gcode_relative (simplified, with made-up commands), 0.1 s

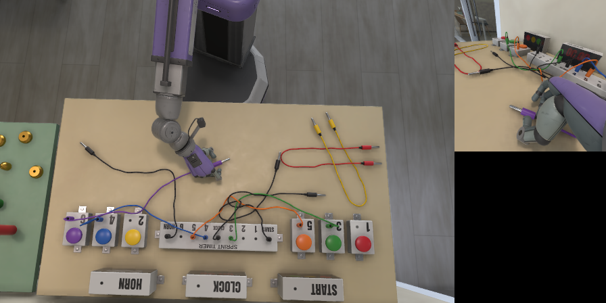R 529 277 18, -33 33 -88, 71 70 0, 17, tips 17 23 104, 17 73 105, 6 36 87, -9 31 78, -18 32 70. Base. Camera 718 388 1120, -21 -9 -97, -38 92 0

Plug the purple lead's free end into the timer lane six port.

G91 G1 X0.2 Y-1.4 Z-5.8 A0.0 B0.0 C0.0 S13.6
M100 (thumb) 0.4 2.6 0.0
M100 (index) 0.1 -4.1 0.1
